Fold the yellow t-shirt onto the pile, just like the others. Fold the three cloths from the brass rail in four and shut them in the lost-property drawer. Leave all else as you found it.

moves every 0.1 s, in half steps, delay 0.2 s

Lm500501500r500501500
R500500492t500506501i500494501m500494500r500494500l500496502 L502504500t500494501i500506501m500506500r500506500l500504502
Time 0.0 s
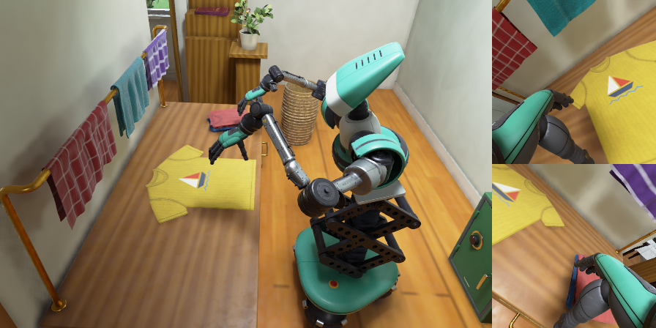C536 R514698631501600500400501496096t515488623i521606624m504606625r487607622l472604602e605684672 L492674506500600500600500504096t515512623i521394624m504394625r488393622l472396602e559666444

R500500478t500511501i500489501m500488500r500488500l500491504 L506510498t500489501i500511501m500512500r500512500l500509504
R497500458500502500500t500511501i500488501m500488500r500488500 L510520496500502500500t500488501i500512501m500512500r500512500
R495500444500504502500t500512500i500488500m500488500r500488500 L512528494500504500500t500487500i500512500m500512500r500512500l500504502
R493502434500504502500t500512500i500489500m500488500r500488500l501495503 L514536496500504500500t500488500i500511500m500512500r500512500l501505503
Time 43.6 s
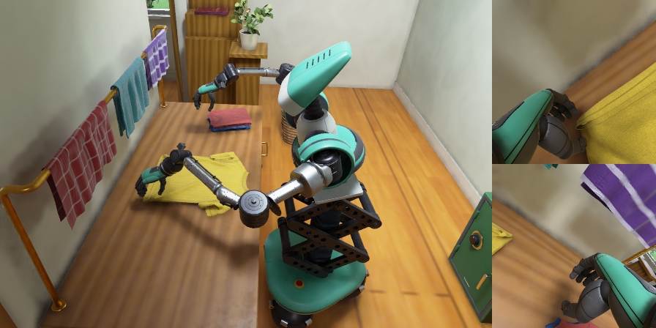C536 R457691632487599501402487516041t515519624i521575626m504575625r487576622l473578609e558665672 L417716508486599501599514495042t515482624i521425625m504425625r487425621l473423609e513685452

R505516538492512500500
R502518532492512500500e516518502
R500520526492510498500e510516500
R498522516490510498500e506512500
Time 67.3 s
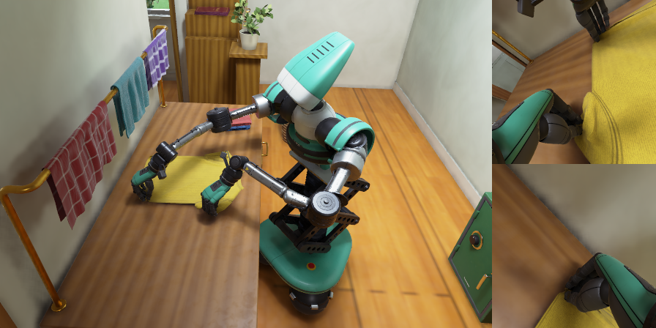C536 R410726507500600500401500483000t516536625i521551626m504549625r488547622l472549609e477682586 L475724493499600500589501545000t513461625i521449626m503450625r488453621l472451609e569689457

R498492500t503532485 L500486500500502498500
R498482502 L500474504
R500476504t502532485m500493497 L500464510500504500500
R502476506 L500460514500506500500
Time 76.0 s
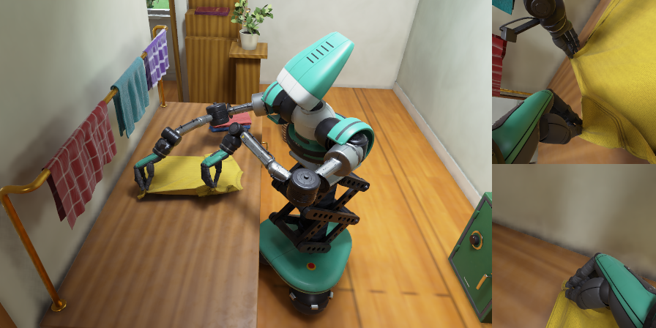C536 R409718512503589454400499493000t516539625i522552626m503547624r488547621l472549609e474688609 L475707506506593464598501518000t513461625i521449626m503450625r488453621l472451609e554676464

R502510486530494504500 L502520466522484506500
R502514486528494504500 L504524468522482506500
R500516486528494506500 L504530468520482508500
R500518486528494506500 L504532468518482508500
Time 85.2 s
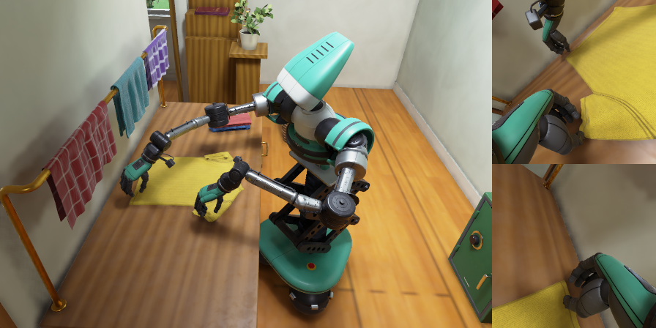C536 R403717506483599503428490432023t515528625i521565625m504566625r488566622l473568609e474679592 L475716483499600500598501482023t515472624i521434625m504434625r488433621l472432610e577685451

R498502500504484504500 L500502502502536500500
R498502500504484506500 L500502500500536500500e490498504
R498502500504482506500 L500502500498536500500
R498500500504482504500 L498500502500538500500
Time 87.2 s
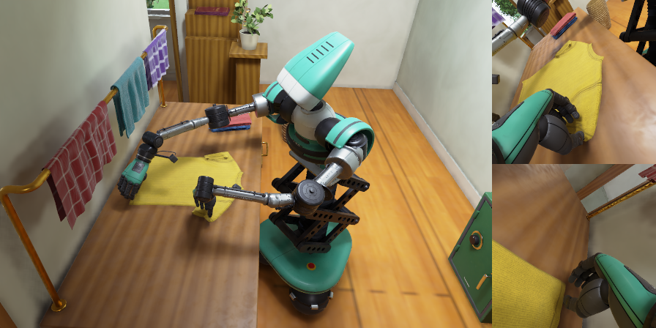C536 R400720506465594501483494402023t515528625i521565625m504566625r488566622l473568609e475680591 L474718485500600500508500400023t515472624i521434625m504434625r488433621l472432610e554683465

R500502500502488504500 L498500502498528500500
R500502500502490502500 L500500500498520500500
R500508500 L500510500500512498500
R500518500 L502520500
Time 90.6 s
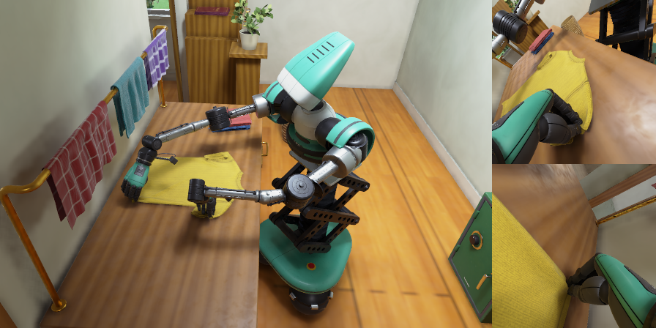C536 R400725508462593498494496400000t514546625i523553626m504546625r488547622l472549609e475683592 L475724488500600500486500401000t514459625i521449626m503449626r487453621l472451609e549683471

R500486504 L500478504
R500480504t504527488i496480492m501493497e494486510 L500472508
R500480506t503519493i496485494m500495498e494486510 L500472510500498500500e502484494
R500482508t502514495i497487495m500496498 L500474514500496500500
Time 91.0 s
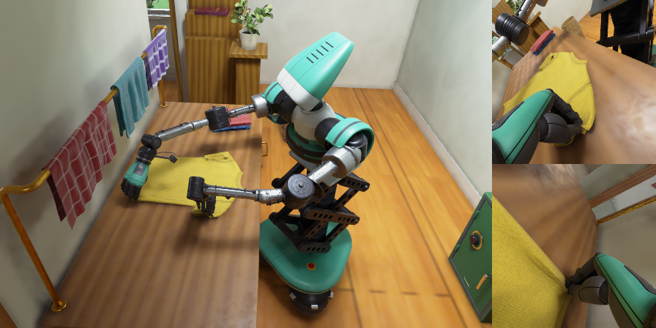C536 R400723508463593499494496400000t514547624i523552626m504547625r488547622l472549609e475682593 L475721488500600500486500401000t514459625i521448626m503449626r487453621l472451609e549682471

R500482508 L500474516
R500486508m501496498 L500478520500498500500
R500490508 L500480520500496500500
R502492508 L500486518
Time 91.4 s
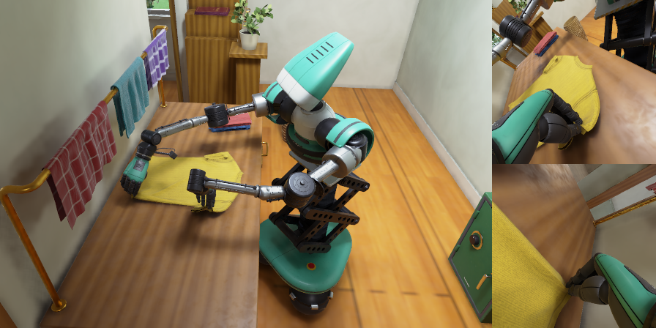C536 R400720510463593499494496400000t513546625i521552626m503548625r488547622l472549609e474681595 L475716491500600500488500401000t514459625i521448626m503449626r487453621l472451609e549680470

R500494506 L500490514
R500498504 L500494508
hold
hold
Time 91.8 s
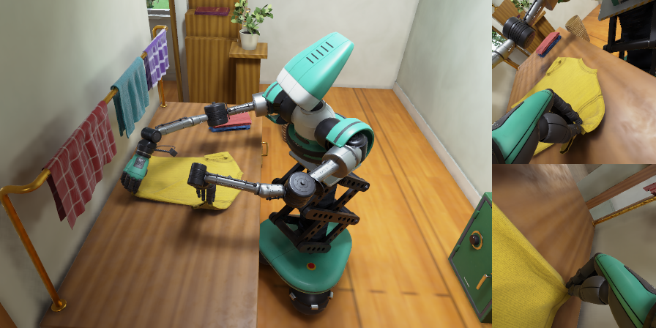C536 R400719511463593499494496400000t513546625i521552626m503548625r488547622l472549609e474681596 L475713494500600500489500401000t514459625i521448626m503449626r487453621l472451609e549680470

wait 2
R500498504498500500500 L500492508498498500500
R500496506494500500500 L500484516494496500500
R500494510490500500500 L500476526490496500500
R500494514488500500500 L500472532488494500500
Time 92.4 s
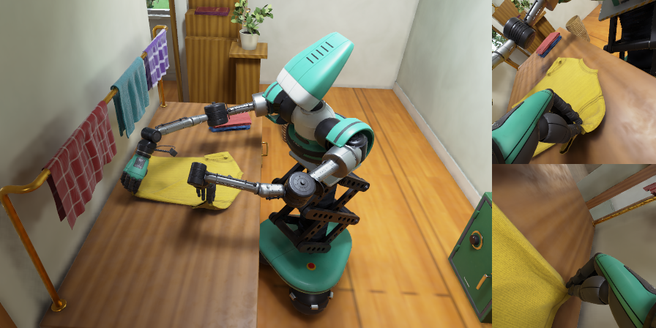C536 R400719511463593498494496400000t513546625i521552626m503548625r488547622l472549609e473681598 L474712495500600499490499401000t514459625i521448626m503449626r487453621l472451609e549679470

R500492516486500500500i499487495 L501468540488494500500
R500494516486500498500 L501470544488494500500
R500494516486500498500 L501474546486494500500
R500494516486500498500 L501478548486492500500
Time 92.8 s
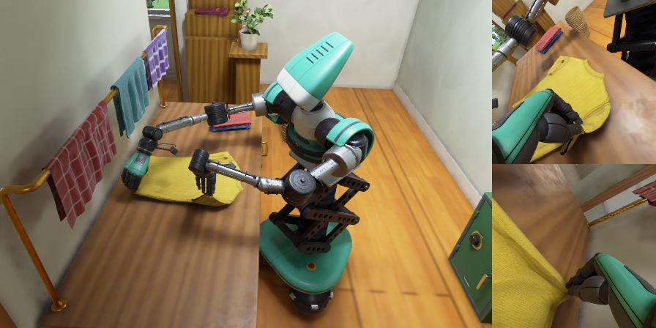C536 R400717514463592490494487401000t513546625i521552626m504548625r488547622l472549609e473684604 L475707502500600491494491401000t514459625i521448626m503449626r487453621l472451609e548677470

R500494516486500500500 L501480550486492500500
R500496516486500500500 L501484554488492500500
R500496518486500500500 L501488554486492502500
R500498518486500498500 L501492552486492502500e486482516
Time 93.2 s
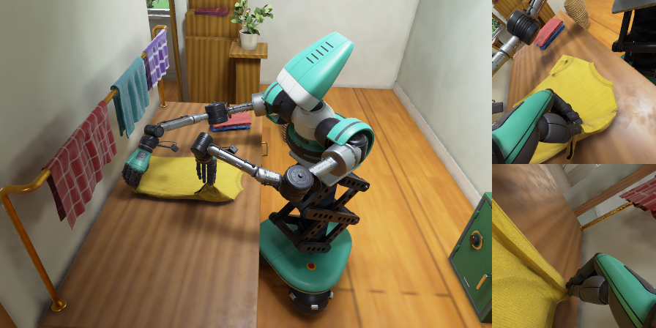C536 R400716516463591481494477403000t513545625i521552626m504547625r488547622l472549609e473687611 L475702511501598481499481402000t514458625i521448626m503449626r487453621l472451609e545674473

R500500516488500498500 L501500552488492502500e486484516
R500502516488500500500 L501508550488492502500
R500506514488500500500 L501520550488492502500
R500506514488500500500 L499526548488492502500
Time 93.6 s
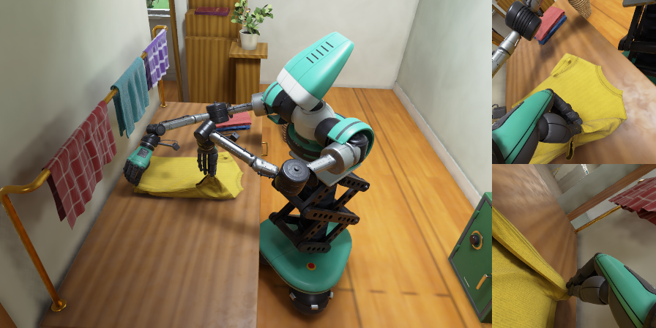C536 R400716520464589473493468405000t513545625i521551626m504547625r488547622l472549609e474690616 L475701522501596472505472404000t514458625i521448626m503449626r487453621l472451609e543671476

R500508514488500498500 L501530548488492502500
R500506514488500498500 L501530546488492504500
R500510516488500500500 L501532542488492504500
R500512516488500500500 L501534540490492504500
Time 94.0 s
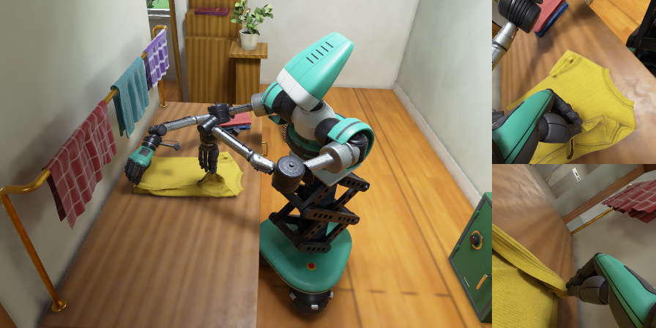C536 R400717522464587465493460408000t513545625i521551626m504547625r488547622l472549609e475693620 L475707531501593463511463408000t514458625i521448626m503449626r487453621l472451609e540672481

R500512514488500500500 L501534536490492504500
R500512512490500498500 L500534532490494504500
R500510508492500500500 L502528524492494502500
R500508506494500500500 L502522518494496502500
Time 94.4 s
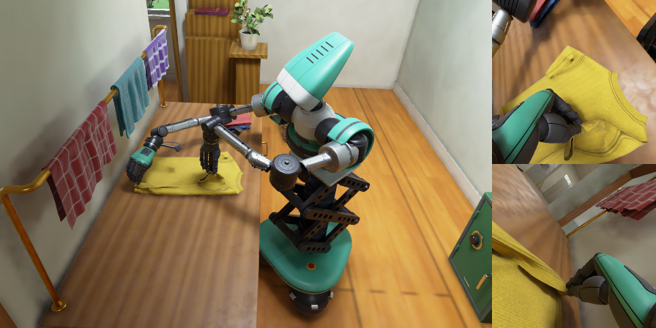C536 R400719525464583458493453412000t513544625i521551626m504547625r488547622l472549609e477697623 L475714539501590456517457411000t514458625i521448626m503449626r487453621l472451609e538673485

R502504504 L500512510
hold
hold
R500500500
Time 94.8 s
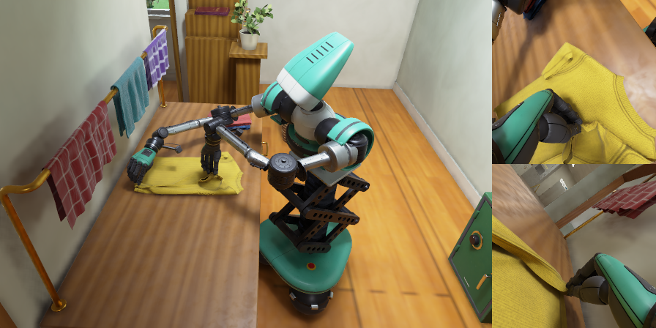C536 R400721526464582455493450414000t513544625i521551626m504547625r488547622l472549609e478699624 L475718542501588453520454414000t514458625i521448626m503449626r487453621l472451609e537674487

hold
R500500502 L502500502
R498500506498500500500 L502500504
R498502512496500500500 L502502506498498500500e498486504
R496502516496500500500 L500504508e496480506
R496500518494500500500 L500502510496500500500e496480508
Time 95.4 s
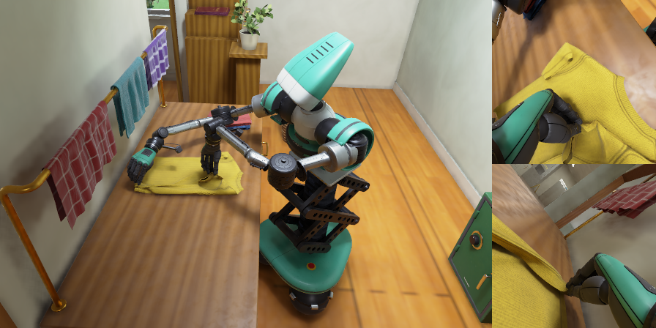C536 R399721527464582455493449414000t513544625i521551626m504547625r488547622l472549609e479699625 L475718542501588453520454413000t514458625i521448626m503449626r487453621l472451609e537673487

R496504518494500500500 L502504512e494486508
R496502516494500498500 L502502512498500500500
R496502516 L502504510498500500500
R496500514496500500500 L502502508498500500500
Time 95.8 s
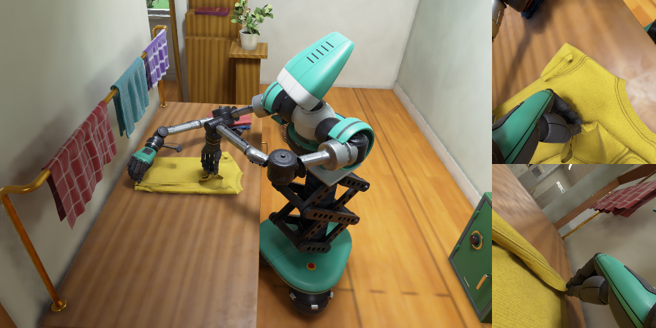C536 R399722530464580452493446416000t513544625i521551626m504547625r488547622l472549609e480701627 L475719544501587451520452415000t514458625i521448626m503449626r487453621l472451609e536670489

R498502510 L502502506
hold
hold
hold
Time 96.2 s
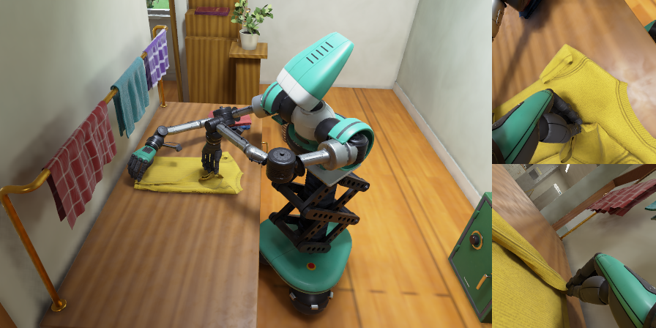C536 R398722532464579450493444417000t513544625i521551626m504547625r488547622l472549609e480702628 L475719545502587450520451415000t514458625i521448626m503449626r487453621l472451609e535670490

R500498500
hold
Rt503513496i499492498m500499499r500502500l500502500 Lt504473488i498515494m501508496r500497500l500498501
Rt502499499i500502500m500508500r499510501l499507501 L500500502t503491495i499499499m501498498r499490501l499492501
Rt502489500i500513501m500513501r500514500l499517500 Lt502510499i500490499m501491498r499485501l499486501
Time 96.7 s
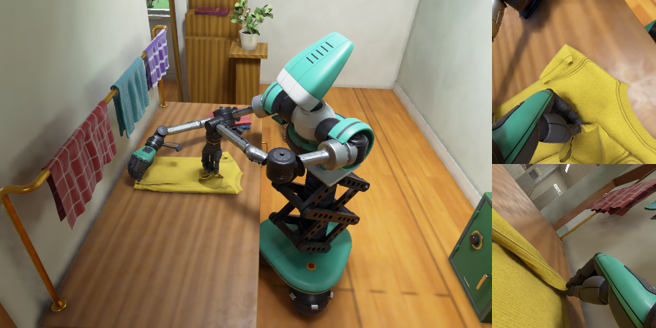C536 R398722532464579450493444417000t513544625i521551626m504547625r488547622l472549609e480702628 L475719545502587450520451415000t514458625i521448626m503449626r487453621l472451609e535670490

Rt502486500i499513500m500514501r500516500 Lt501516500i500486499m501486499r500484500l500484500
Rt501483499i499515500m501511500l501508499 Lt501518501i500487499m500486500l501490499
Rt500490500i500506499m500508500r500506500l501506500 Lt500509501i500493500m500492501r501494500l501493499
Rt500495500i500501499m500505500 Lt500502500i500498500m500498501
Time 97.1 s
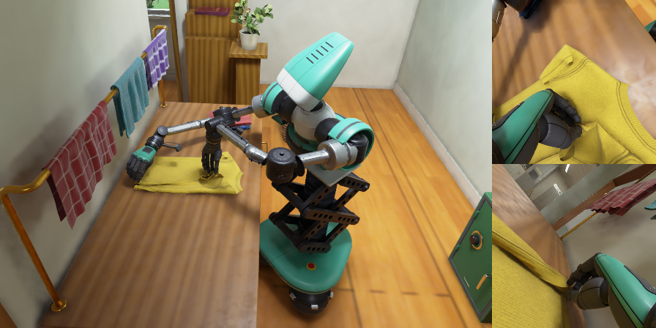C536 R398722532464579450493444417013t515534625i521563626m504561626r487563622l471565609e480702628 L475719546502587450520451415016t515468624i521437625m504437624r487437622l471435610e535670490

Rt500499500 Lr500499500
Li500501500
hold
hold
R502498502 L500498502
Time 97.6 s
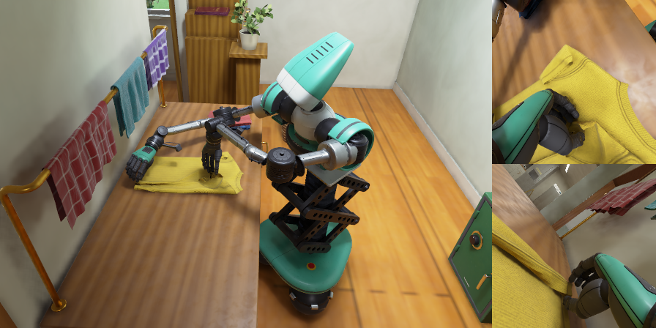C536 R398722532464579450493444417025t515527624i521567625m504567626r487567622l472570610e480702628 L475719546502587450520451415025t515473624i521433625m504433626r487433622l472430609e535670490

L500498504
R502498502 L500498506
hold
R502498502 L502500504
L502500504
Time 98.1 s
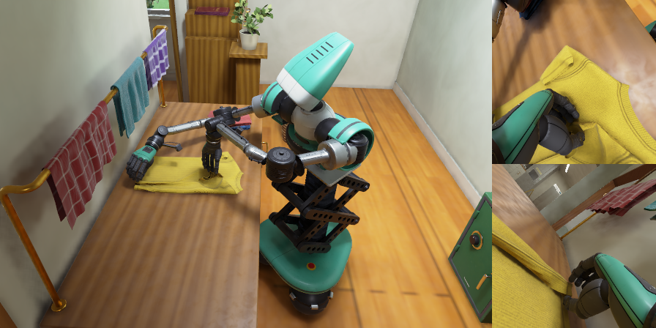C536 R398722533464579450493444417025t515527624i521567625m504567626r487567622l472570610e480702628 L475719547502587450520451415025t515473624i521433625m504433626r487433622l472430609e535670491

hold
R502498500 L500498504
hold
hold
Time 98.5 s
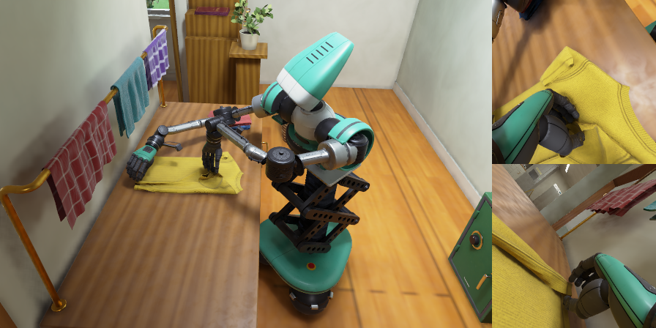C536 R398722533464579450493444417025t515527624i521567625m504567626r487567622l472570610e480702628 L475719547502587450520451415025t515473624i521433625m504433626r487433622l472430609e535670491

L500500500
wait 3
R502486502502500500500 L500488504502500500500
R502474506506500500500 L500476506506500500500e502480498
R502462512512500500500 L500464510512500502500e504468492
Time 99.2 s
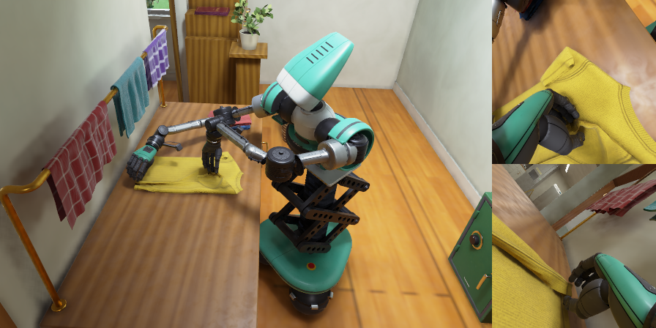C536 R399721533464579450493445417025t515527624i521567625m504567626r487567622l472570610e480701629 L475719548502587451520451415025t515473624i521433625m504433626r487433622l472430609e535670491

R502458518514500500500 L502462514514500502500e506464490
R502468522516500500500 L502470518516502500500e504478494
R500478526518498498500 L502480522516502500500e502488496
R502488532520496496500 L502490528516502500500e500498500
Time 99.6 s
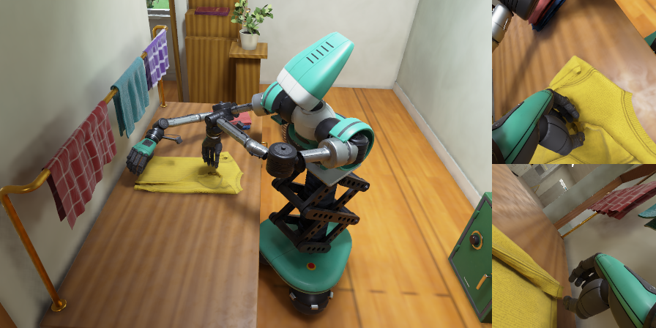C536 R399714536464583458493452412025t515527624i521567625m504567626r487567622l472570610e479695632 L476712551501591459520459411025t515473624i521433625m504433626r487433622l472430609e536664490

R501492538520496494500 L504494530516504498500e500498500
R501492542518496496500 L504494532516506498500e500494502
R501496548518496494500 L506494534516506500500e500498502
R501494554518496494500 L509494538516504500500e500506502
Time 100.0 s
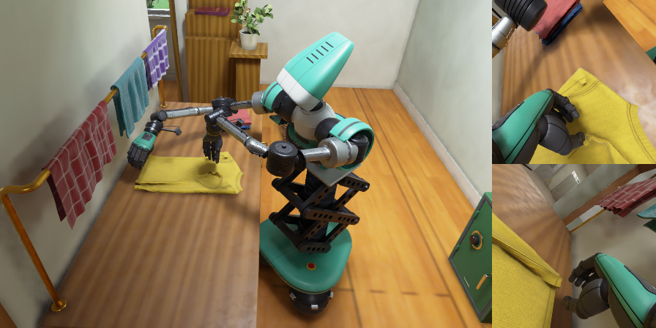C536 R399713544468589468494465407025t515527624i521567625m504567626r487567622l472570610e477691634 L476711557501595469517470406025t515473624i521433625m504433626r487433622l472430609e536663490

R501494556518496494500 L511496540516504500500e498512502
R499498558518496496500 L511500540516504500500e496514504
R497498554516496496500 L509498538514504500500e498504504
R499498548514498496500 L508496532512504500500e498494506
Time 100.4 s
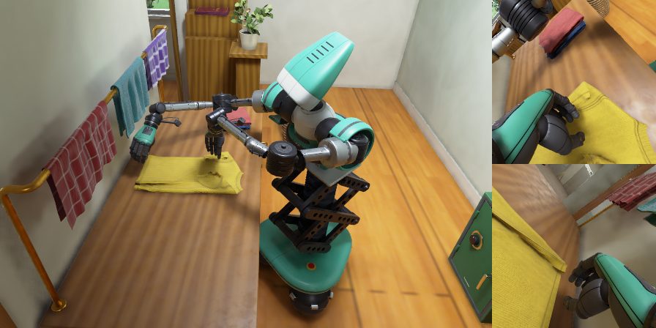C536 R400712556472594479496477403025t515527624i521567625m504567626r487567622l472570610e478687637 L478710565500598480514480403025t515473624i521433625m504433626r487433622l472430609e535665491

R501498536510498498500 L508498524508502500500e500492502
R500496520506500498500 L504498512
R500500508 L502500504
hold
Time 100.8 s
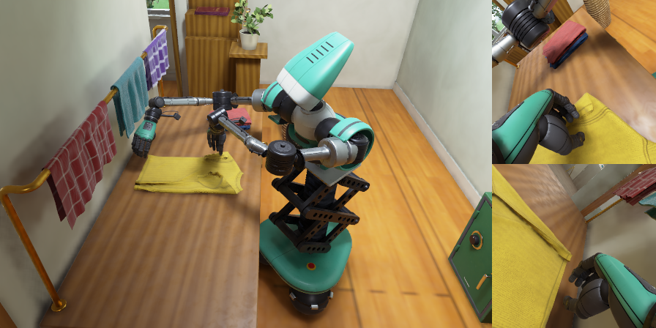C536 R400712564475596485497484401025t515527624i521567625m504567626r487567622l472570610e478685639 L479710571500599486512486402025t515473624i521433625m504433626r487433622l472430609e535664492

hold
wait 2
R500502504502500500500 L500502506502500500500
R500506508 L502506512504502500500
R500510514506500500500 L502512520506502500500
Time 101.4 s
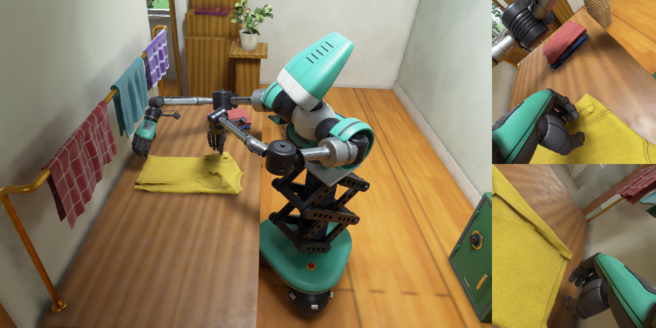C536 R399712564475596486496485401025t515527624i521567625m504567626r487567622l472570610e478685639 L479710571500599486512486402025t515473624i521433625m504433626r487433622l472430609e535664492

R500514518506500498500 L502514524506502500500
R500516520508498498500 L502516528508502500500
R500518522508498496500 L504516530508504500500
R500516522510500496500 L504518530508504500500
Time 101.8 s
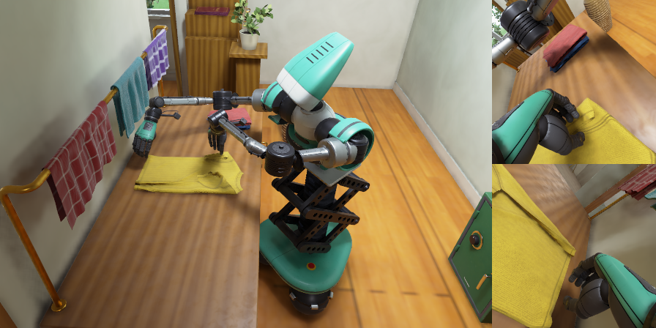C536 R399715568476597490496489401025t515527624i521567625m504567626r487567622l472570610e478685639 L480713576500600491511491401025t515473624i521433625m504433626r487433622l472430609e534667493

R500516522510500498500 L504518532508504500500
R500516520508500498500 L504516530508502502500
R500516520506500498500 L504514526508502502500
R500512516506500498500 L502512522508502500500
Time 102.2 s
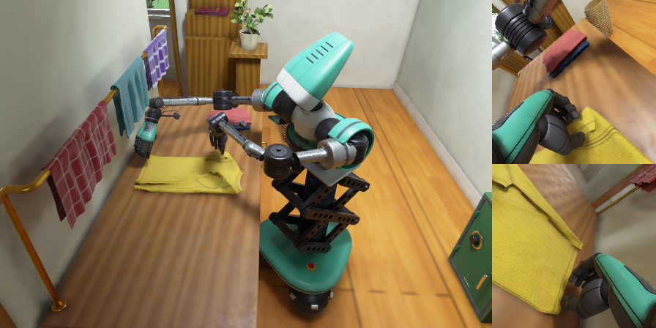C536 R399718572478597496497495400025t515527624i521567625m504567626r487567622l472570610e478685640 L481717582500600496508496400025t515473624i521433625m504433626r487433622l472430609e533671496

R500508512506500498500 L502510516
hold
R500500502
R500500500
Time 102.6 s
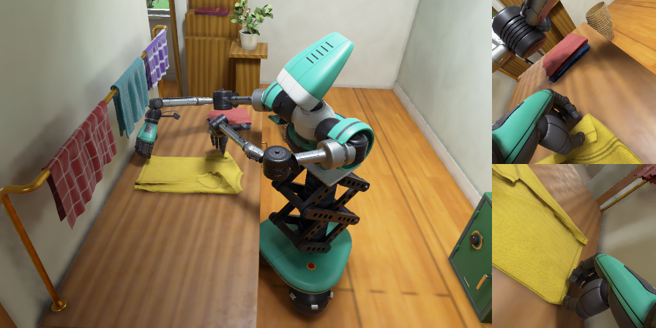C536 R399720575480598499497499400025t515527624i521567625m504567626r487567622l472570610e478685640 L481719586500600500507500400025t515473624i521433625m504433626r487433622l472430609e533673497

hold
R502502500 L500500500
R504510500 L502510498500498500500e502498494
R506520500e504500510 L504520496500494500500e504500490
R506524500 L504524494
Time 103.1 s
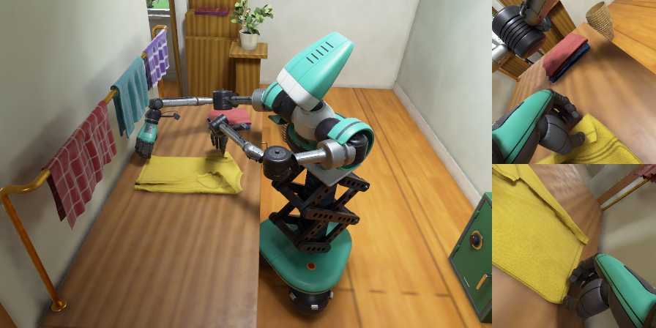C536 R400721575479598499497499400025t515527624i521567625m504567626r487567622l472570610e478685640 L481719586500600500508500400025t515473624i521433625m504433626r487433622l472430609e533673497

R506520498 L504520498
R504518498 L502516498
R502512500 L500512500
R500508500
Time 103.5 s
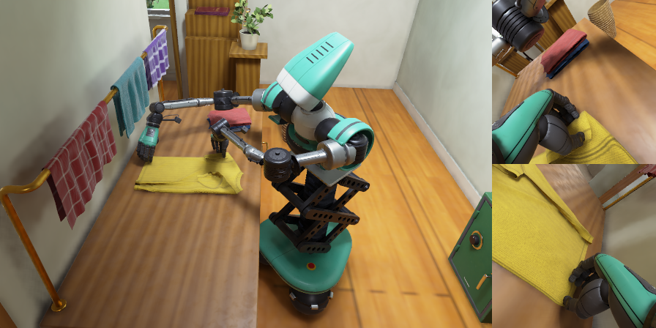C536 R401726575479598499497499400025t515527624i521567625m504567626r487567622l472570610e479686641 L482724585500600500510500400025t515473624i521433625m504433626r487433622l472430609e533675496

L500504500
hold
R500508502i501501500
hold
L500504500
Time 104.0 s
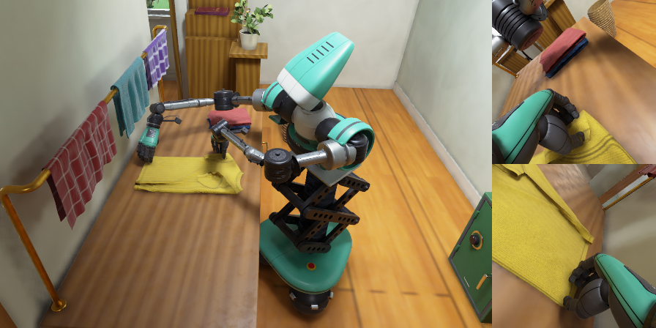C536 R401726575479598499496498400025t515527624i521567625m504567626r487567622l472570610e479686641 L482724585500600500510500400025t515473624i521433625m504433626r487433622l472430609e533675496

L500506500
hold
Li500500501
Ri500501501
Lt501501501
Rt500503500i500499501m500497500r500496500l500497500 Lt500499501i500504500m500503500r500503500l500503500
R500508498t500505500i500495500m500494500r500494500l500495500 L500506498t500496501i500507500m500506500r500505500l500505500
R500508496i500494500r500494500l500494500 L500506496t500494500i500507500r500505500l500505500
R500508496t500504500i500494500m500494500r500494499l500494500 L500506494t500493499i500507499m500506499r500506500l500505500
R498508498t500504500i500494500m500494500r500494499l500494500 L500506494t501493499i500508499m500506499r500506500l500505500
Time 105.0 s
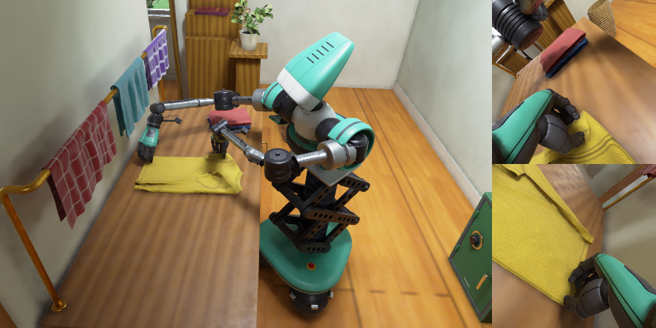C536 R401726574479598499497498400018t515530624i521564626m504563626r487562622l472566610e479686641 L482724584500600500510500400019t514471625i521438626m504437626r487437622l472434609e534675496

R498508498t500504500i500494500m500494500r500494500l501494500 L500506494t500494500m500505500r500506500l500505500
R498508498t500505500i501493500m500494500r500495500l501494500 L500506496t500495500i500505500m500505500r500506500l501505500
R500508496t500505500i501493500m500494500r500495500l500494500 L500506496t500494500i500505500m500505500r500506500l501505500
R500510496t500506500i500492499m500494500r500495500l500494500 L500508494t500493499i500506499m500506500r500506500l500505500
